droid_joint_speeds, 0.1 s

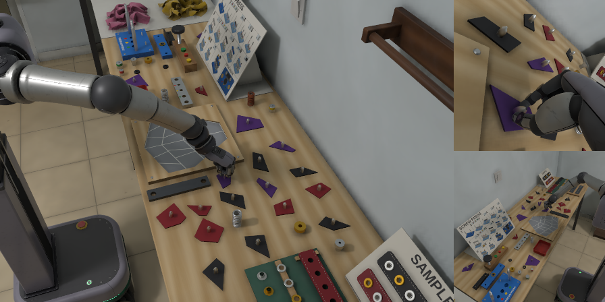R joints 97 37 35 77 56 40 -71, 586 -293 12, 0 0 -100, 80 -60 0, 1, tips 13 29 104, 13 49 106, 5 37 57, -9 34 51. Torso joints 826. Base. Camera 293 -1204 1002, 23 69 -68, 95 -32 -1

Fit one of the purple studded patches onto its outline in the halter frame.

[0.36, 0.15, -0.05, 0.30, 0.12, 0.07, -0.24, 1.00, -0.007, -0.021, 0.013, 0.000, 0.000, 0.000, 0.000, 0.000, 0.000, 0.000, 0.010, -0.009, 0.001, 0.000, 0.000, 0.00]
